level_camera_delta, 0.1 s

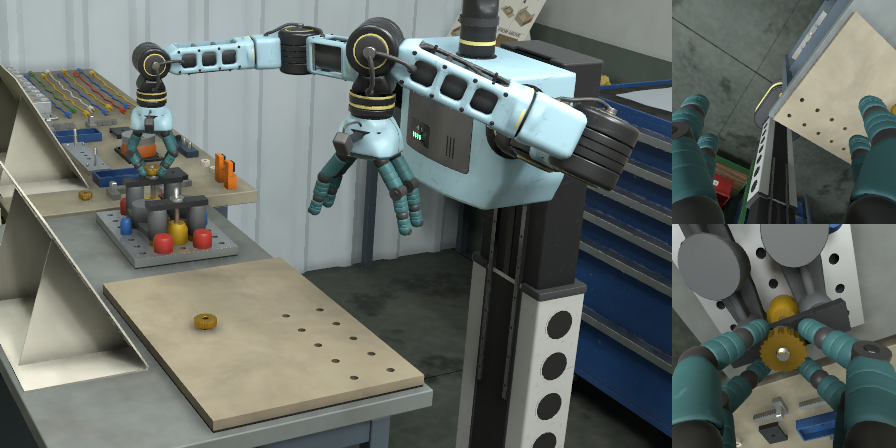R -342 702 2188, 0 100 1, -99 0 -10, 21, tips 19 -19 131, 19 19 132, -19 19 131, -19 -19 132. L 63 496 1400, 0 100 0, -88 0 47, 112, tips 19 66 131, 19 -66 131, -19 -66 131, -19 66 131. Base. Camera 831, 2 35 94, 100 -5 0

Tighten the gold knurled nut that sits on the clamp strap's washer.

R500500500500503500482t500505500i500493498m500493498r500507498 L500500500 B500500500
